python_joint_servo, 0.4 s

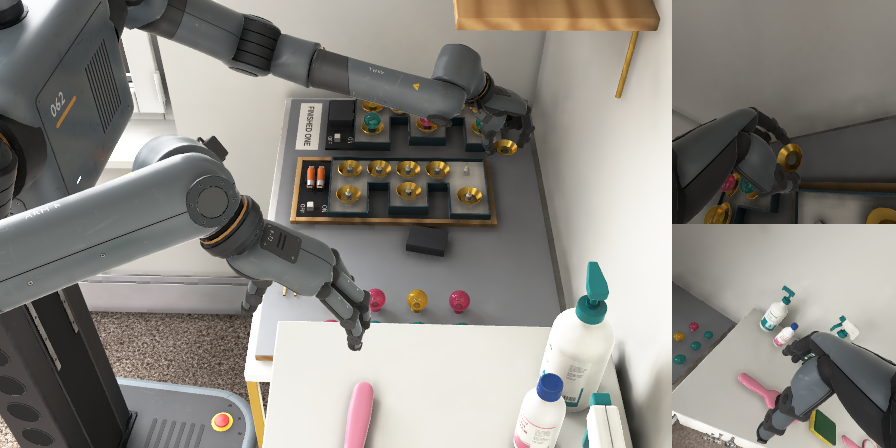R joints 72 111 -58 131 -92 61 -135, 449 -240 1162, -1 -1 -100, 100 1 -1, 96, tips 17 -13 122, 29 106 123, 6 107 125, -18 107 121. L joints 30 36 -24 64 13 -57 54, 691 426 860, 3 2 -100, -84 -54 -3, 26, tips 17 -17 123, 26 -76 125, 6 -44 73, -13 -40 65. Torso joints 727. Camera 586 -766 1850, -13 68 -72, 99 15 -3
right.servo_j([1.248, 1.936, -1.018, 2.281, -1.609, 1.072, -2.350])
right.gripper.move(0.096)
right.move_thumb(0.017, -0.013, 0.122)
right.move_index(0.029, 0.106, 0.123)
right.move_middle(0.006, 0.107, 0.125)
right.move_ring(-0.018, 0.107, 0.121)
left.servo_j([0.516, 0.627, -0.412, 1.118, 0.232, -0.996, 0.942])
left.gripper.move(0.026)
left.move_thumb(0.017, -0.017, 0.123)
left.move_index(0.026, -0.076, 0.125)
left.move_middle(0.006, -0.044, 0.073)
left.move_ring(-0.013, -0.040, 0.065)
torso.move(0.727)

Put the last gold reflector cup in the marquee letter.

right.servo_j([1.250, 1.936, -1.016, 2.280, -1.608, 1.073, -2.350])
right.move_index(0.029, 0.106, 0.124)
left.servo_j([0.396, 0.592, -0.357, 1.329, 0.080, -1.276, 1.217])
left.gripper.move(0.024)
left.move_thumb(0.017, -0.018, 0.123)
left.move_index(0.026, -0.074, 0.124)
left.move_middle(0.006, -0.044, 0.074)
left.move_ring(-0.013, -0.040, 0.066)
